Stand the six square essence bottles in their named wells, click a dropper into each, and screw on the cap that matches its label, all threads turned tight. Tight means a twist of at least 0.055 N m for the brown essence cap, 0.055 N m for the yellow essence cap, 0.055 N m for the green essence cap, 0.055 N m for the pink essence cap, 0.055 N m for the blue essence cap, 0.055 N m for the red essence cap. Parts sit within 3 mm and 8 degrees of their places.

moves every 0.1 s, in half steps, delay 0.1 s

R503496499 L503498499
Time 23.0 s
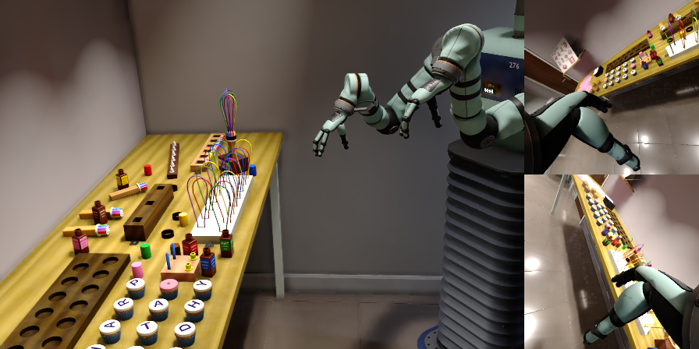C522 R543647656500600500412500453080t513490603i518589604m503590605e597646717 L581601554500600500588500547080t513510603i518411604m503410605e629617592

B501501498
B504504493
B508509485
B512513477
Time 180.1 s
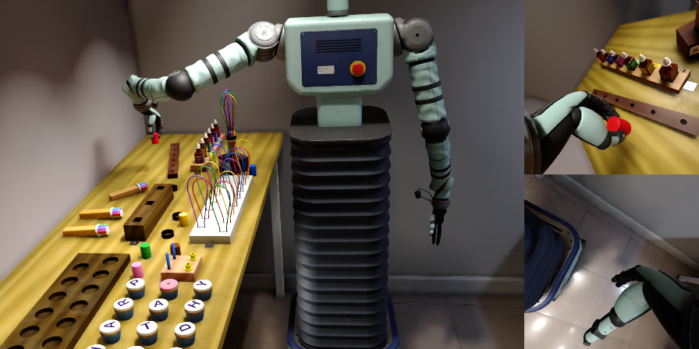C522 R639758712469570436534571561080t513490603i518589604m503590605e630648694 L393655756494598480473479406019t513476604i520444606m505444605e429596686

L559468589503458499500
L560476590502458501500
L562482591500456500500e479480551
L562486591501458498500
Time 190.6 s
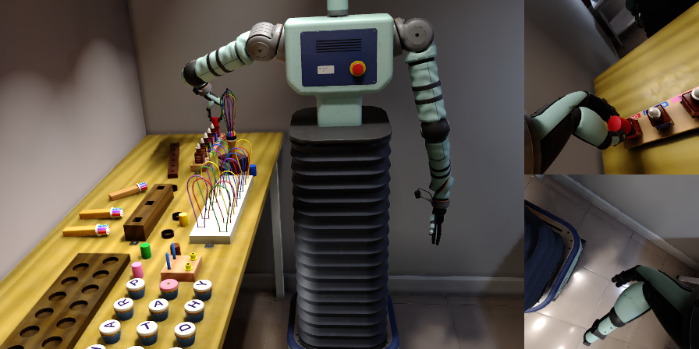C522 R639758713469570436534572561080t513490603i518589604m503590605e630648694 L439666823481598500402481497019t513476604i520444605m505446605e437603758

L501496496499602502500
L499496494499602502500
L499498494501602503500t500488497
L498496496501602503500
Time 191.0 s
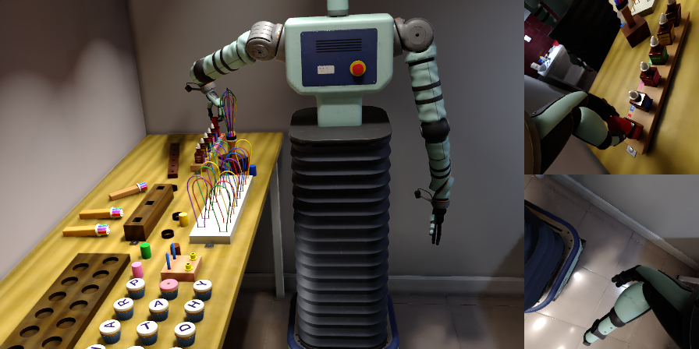C522 R639758713469570435534572561080t513490603i518589604m503590605e630648694 L440666823487598514429481567019t513476604i520444605m505446605e444604767

L498496496501594503500
L499496497501558503500
L501496498
Lt500490497i499507498m501505498
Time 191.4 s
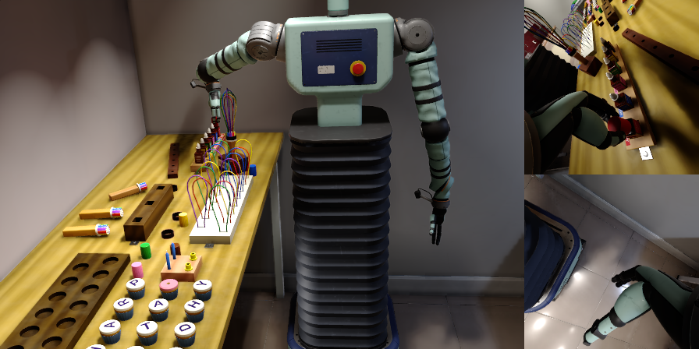C522 R639758713469570436534572561080t513490603i518589604m503590605e630648694 L439666823495598519475480595019t513476604i520444605m505446605e445604768

Lt500492498i499506499m501504499
L501496498500500500500
Li499505499
hold
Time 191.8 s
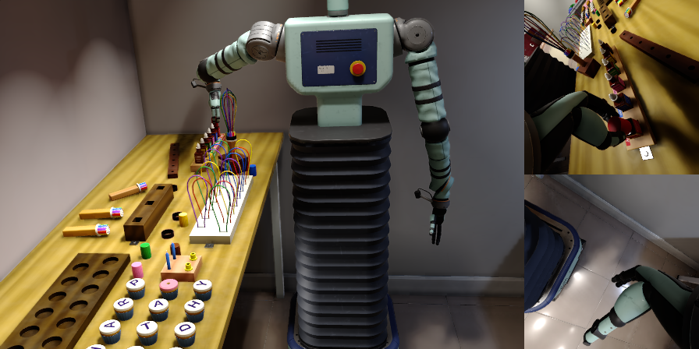C522 R639758713469570436534572561080t513490603i518589604m503590605e630648694 L439666823495598519475480595019t512477604i520444606m506446605e445604768

L501496498500498500500t500496499i500502499m500502499
L501496498500496500500t500501500i500499500m500499500
L501494498502490501500t500501500
L501492498502482501500t500502500i500498500m500498500
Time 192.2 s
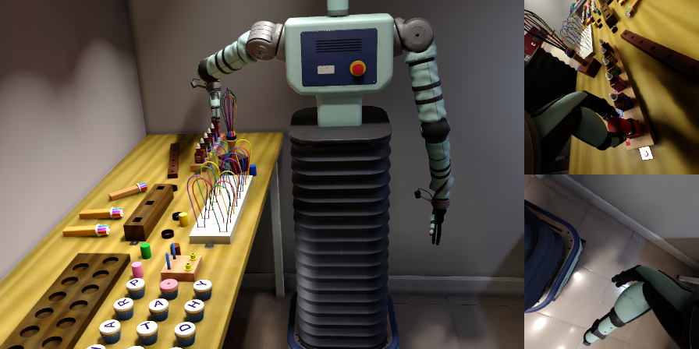C522 R639758713469570436534572561080t513490603i518589604m503590605e630648694 L439666823494598519471480594022t512478604i520443606m506444605e445604768

L501490498500456500500t500502500i500498500m500498500
L503490499500422500500t500504500i500496500m500496500
L503494499500406500500t500506500i500495500m500493500
L503494499500402500500t501504500
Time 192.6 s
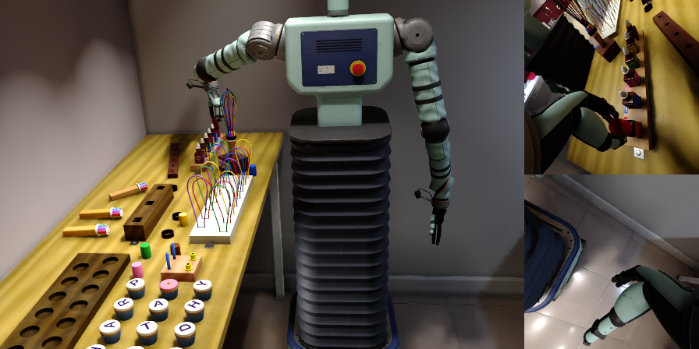C522 R639758713469570436534572561080t513490603i518589604m503590605e630648694 L439665823485598514429480567030t512482604i520439606m506440605e443603766

L503496499500400500500
L500496500501400498500
L500496500501402498500
L500496500500402500500
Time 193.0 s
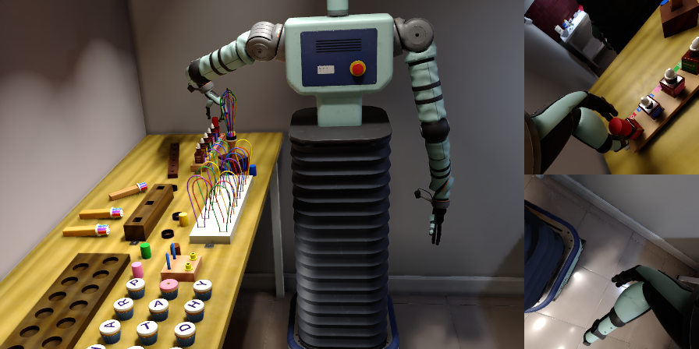C522 R639758713469570436534572561080t513490603i518589604m503590605e630648694 L439665823480598499402480499035t513484604i520437606m506436605e436603757

L500496500500402500500
L500496500502402501500
L499496502502400501500
L500496500503400499500
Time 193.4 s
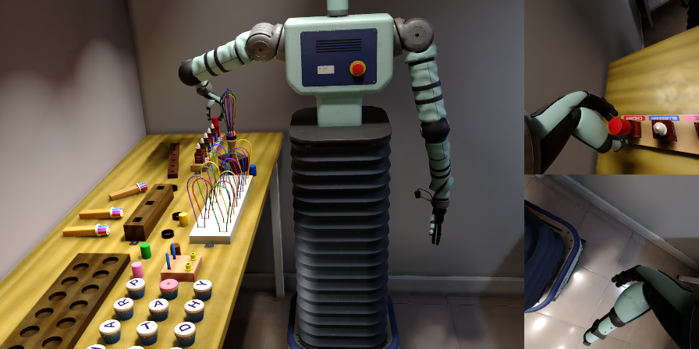C522 R639758713469570436534572561080t513490603i518589604m503590605e630648694 L439665823484598486424479438035t513484604i520437606m506436605e431601748

L499498497503402499500
L499498497500402500500
L500496500500400500500
L500496500501400498500
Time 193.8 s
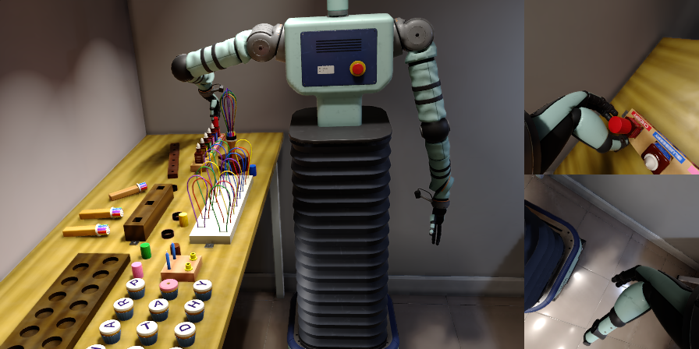C522 R639758713469570436534572561080t513490603i518589604m503590605e630648694 L439665823497598479488479403035t513484604i520437606m506436605e426595741

L501498498501400498500
L500500500500400500500
L500500500500430500500
L500496500502472501500
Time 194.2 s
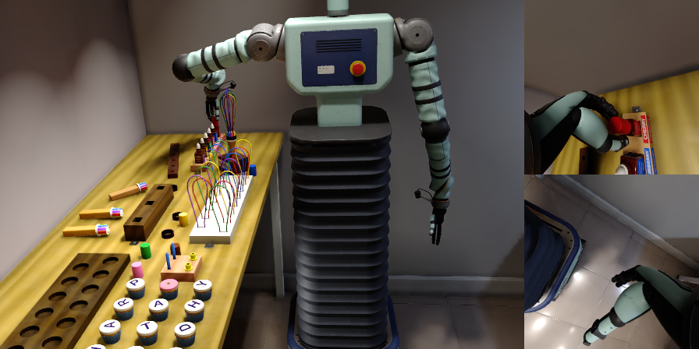C522 R639758713469570436534572561080t513490603i518589604m503590605e630648694 L439666823512598483556480419035t513484604i520437606m506436605e427596742

hold
hold
L501500498t500499500i500502500m499502500
L501502498500502500500t500495500i500506500m499506500
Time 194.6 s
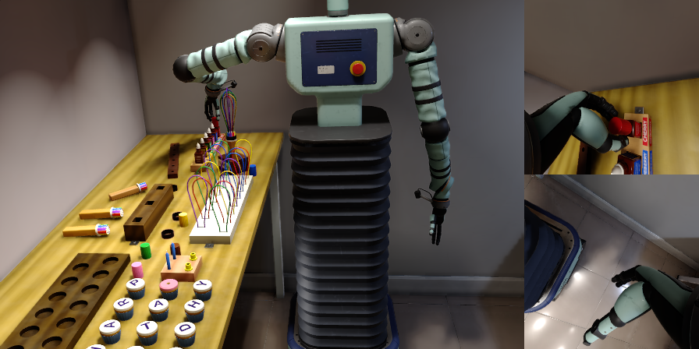C522 R639758713469570436534572561080t513490603i518589604m503590605e630648694 L439666823512598485561480423035t513484604i520437606m506436605e427597743

L501500498500506500500
L503498499500512500500t500495500i500506500m500506500
L503498499500524500500t500496500i500505500m500506500
L503496499500540500500t500496500
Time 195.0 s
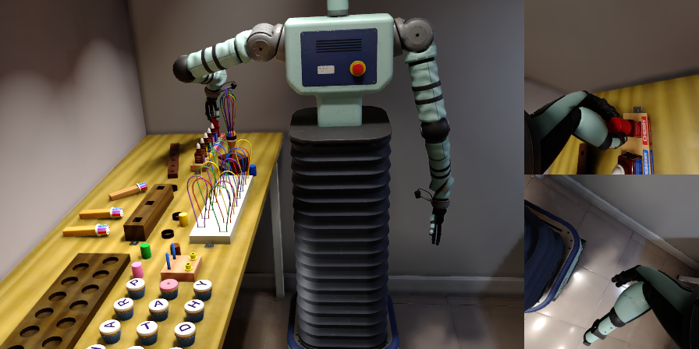C522 R639758713469570436534572561080t513490603i518589604m503590605e630648694 L439667823511598483552480417022t513479604i520444606m505444606e427596742

L503496499500564500500t500499499m500501499
L503498499500584500500t500494499i499504499m500502499
L503498499500592500500t500490497i499506498m500504498e499500497
L504496498500594500500t501487497i499507498m500505498
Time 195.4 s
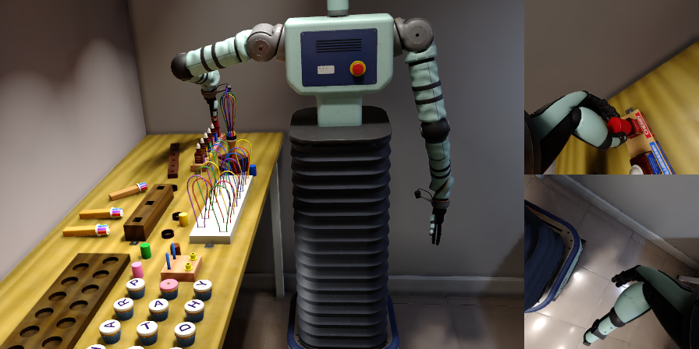C522 R639758713469570436534572561080t513490603i518589604m503590605e630648694 L439667823501598480506480402021t513478604i520445606m505445605e426594741

L504496498500594500500i499507498
L503496499500596500500t501487497i499508498m500507498
L504498498500596500500
L504496498502594501500
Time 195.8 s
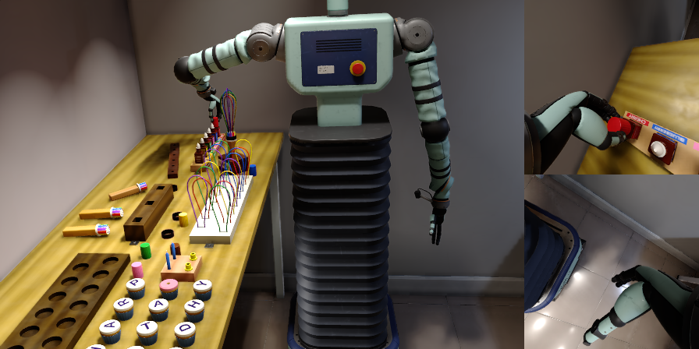C522 R639758713469570436534572561080t513490603i518589604m503590605e630647694 L439667823488598484440480423019t513477604i521445606m505445605e428598744

L505496496502594501500
L502496497500594500500
L502496497499594502500t501489497i499507498m500505498
L502496497501594503500t501488497i498507498m500506498
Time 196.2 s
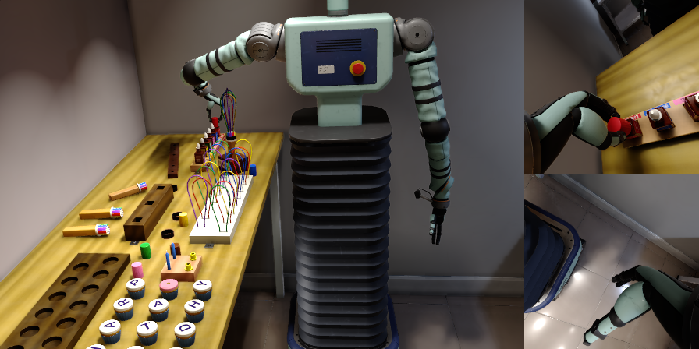C522 R639758713469570436534572561080t513490603i518589604m503590605e630647694 L439667823481598496404481482019t513477604i521446606m505446605e434602753

L501496496501594503500t501487496m500506497
L501496496499594502500
L501496496499594502500i499508498
L499496497501588503500
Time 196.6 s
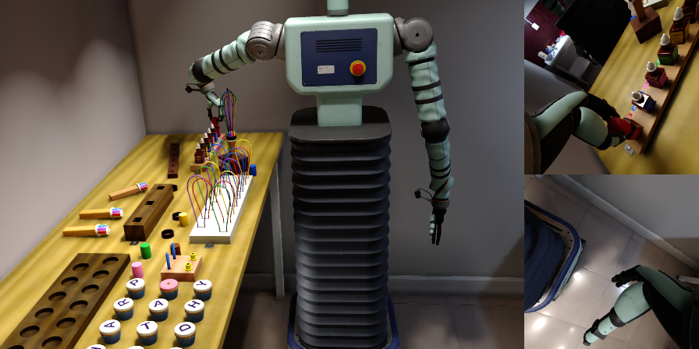C522 R639758713469570436534572561080t513490603i518589604m503590605e630647694 L440667823484598510416481550019t513477604i520445606m505445605e441603763

L499496497501554503500
hold
hold
hold
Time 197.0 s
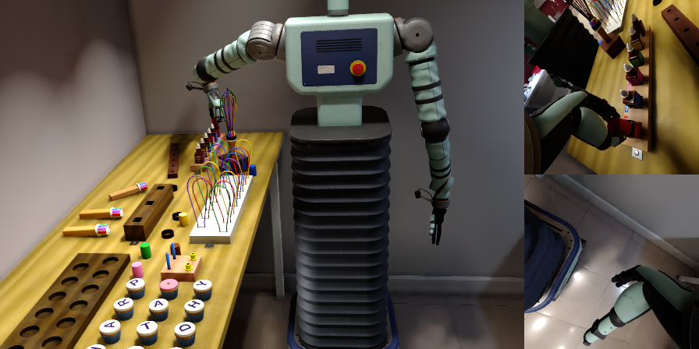C522 R639758713469570436534572561080t513490603i518589604m503590605e630647694 L440667823488598515437480575019t513477604i521445606m505445605e444603767

hold
L501496498500518500500
L499496497500536500500
L499496497502548501500
L501496498502558501500
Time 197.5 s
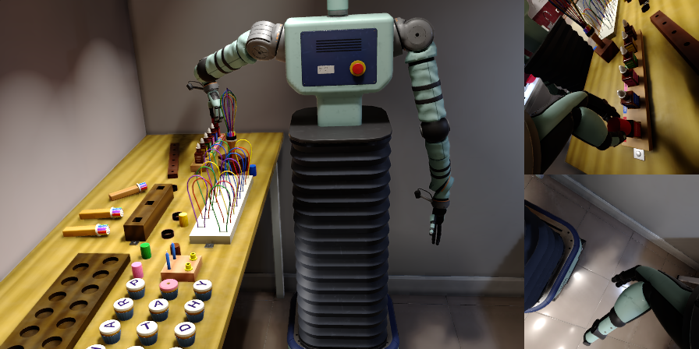C522 R639758713469570436534572561080t513490603i518589604m503590605e630647694 L439667823491598517451480585019t513477604i521445606m505445605e445603768

L499496497500562500500
L499496497499558502500
L501498498501536503500
L501496498502512501500
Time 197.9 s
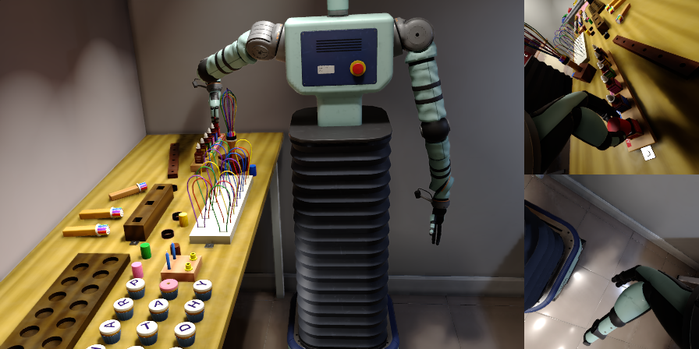C522 R639758713469570436534572561080t513490603i518589604m503590605e630647694 L439667823498598519492481598019t513477604i521445606m505445605e445604768

L501496498
hold
hold
L501496498500498500500t502489497i499507498m500505498
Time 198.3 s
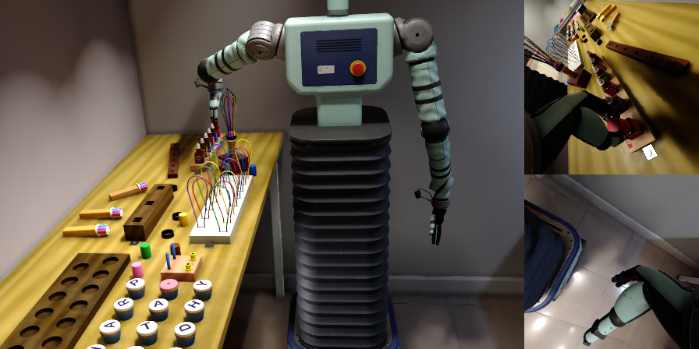C522 R639758713469570436534572561080t513490603i518589604m503590605e630647694 L439667823499598520494480598019t513477604i521445606m505445605e445604768

L501494498500494500500t501495499i499503499m500502499
L501492498500488500500t500501500i500499500m500499500
L501492498500476500500t500501500i500499500
L503492499500446500500t500502500i500499500m500498500
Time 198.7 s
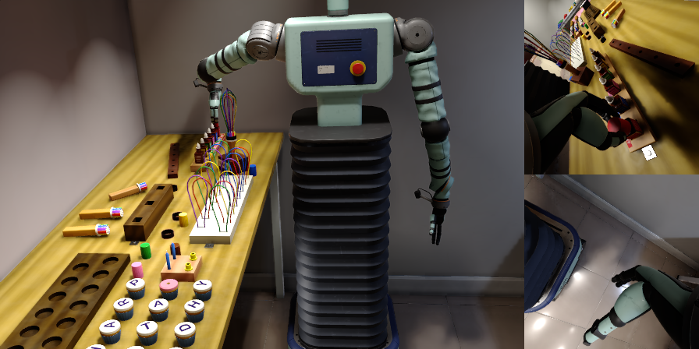C522 R639758713469570436534572561080t513490603i518589604m503590605e630647694 L439666823497598519484480597022t513479604i521444606m506444605e445604768

L503490499500416500500t500502500i500498500m500498500
L503492499500402500500t500504500i500495500m500496500
L503494499500400500500t500506500i499493499m500494500
L503496499500402500500t500504500
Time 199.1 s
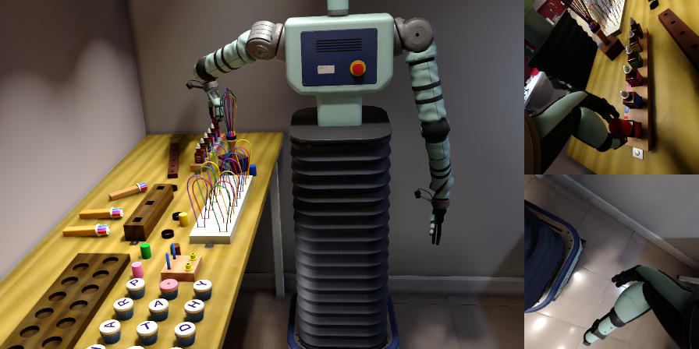C522 R639758713469570436534572561080t513490603i518589604m503590605e630647694 L439666823486598514432480570028t513481604i521440606m506441605e444602767

L503496499500402500500
L500496500502402501500i500499500
L500496500503400499500
L500496500501400498500
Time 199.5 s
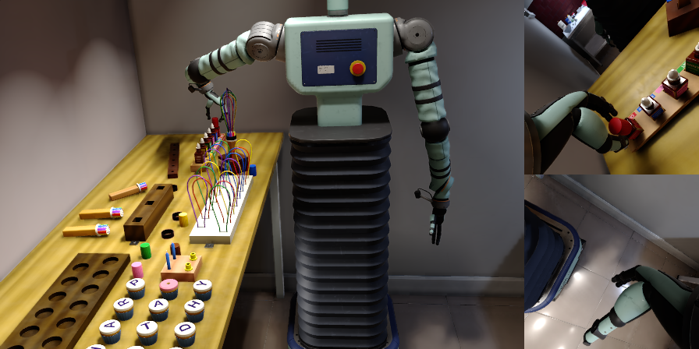C522 R639758713469570436534572561080t513490603i518589604m503590605e630647694 L439666823480598498402480494035t513485604i520436605m506437605e435602756

L500496500500402500500
L500496500502402501500
L500496500502402501500
L500496500501402498500
